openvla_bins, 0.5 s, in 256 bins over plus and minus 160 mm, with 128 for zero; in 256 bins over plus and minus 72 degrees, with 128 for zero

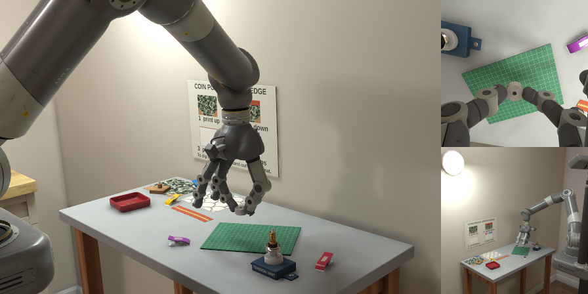R 43 120 1132, 6 97 23, -78 -10 62, 19, tips 0 -22 175, 30 97 176, 0 20 177, -30 96 176. Base. Camera 476, -6 -97 -23

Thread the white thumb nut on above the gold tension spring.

158 124 53 124 57 111 8 128 128 128 128 128 128 128 128 128 128 128 128 128 128 128
